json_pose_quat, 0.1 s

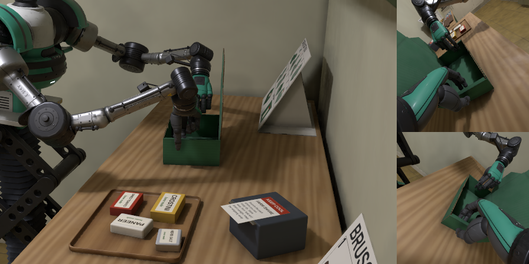R 521 -139 66, -4 2 -100, -10 100 2, 22, tips 15 28 124, 24 65 125, 6 65 125, -10 40 66, -22 39 60. L 521 97 65, -3 -4 -100, -15 99 -3, 22, tips 15 -28 124, 24 -65 125, 7 -66 125, -10 -40 67, -21 -39 60. Base. Camera 770 -1414 533, -14 94 -32, 99 16 2
{"right": {"position": [0.521, -0.139, 0.066], "rotation": [0.018, 0.049, -0.999, -0.009], "gripper": 0.022, "thumb": [0.015, 0.028, 0.124], "index": [0.024, 0.065, 0.125], "middle": [0.006, 0.065, 0.125], "ring": [-0.010, 0.040, 0.066], "little": [-0.022, 0.039, 0.060]}, "left": {"position": [0.521, 0.097, 0.065], "rotation": [0.014, 0.073, -0.997, 0.018], "gripper": 0.022, "thumb": [0.015, -0.028, 0.124], "index": [0.024, -0.065, 0.125], "middle": [0.007, -0.066, 0.125], "ring": [-0.010, -0.040, 0.067], "little": [-0.021, -0.039, 0.060]}, "base": [0.000, 0.000, 0.000]}

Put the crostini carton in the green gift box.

{"right": {"position": [0.524, -0.141, 0.099], "rotation": [-0.026, 0.049, -0.998, -0.011], "gripper": 0.028, "thumb": [0.015, 0.024, 0.124], "index": [0.024, 0.069, 0.125], "middle": [0.006, 0.069, 0.125], "little": [-0.021, 0.039, 0.059]}, "left": {"position": [0.520, 0.099, 0.099], "rotation": [-0.039, 0.068, -0.997, 0.014], "gripper": 0.028, "thumb": [0.015, -0.025, 0.124], "index": [0.024, -0.069, 0.125], "middle": [0.007, -0.069, 0.125], "ring": [-0.010, -0.041, 0.067]}}
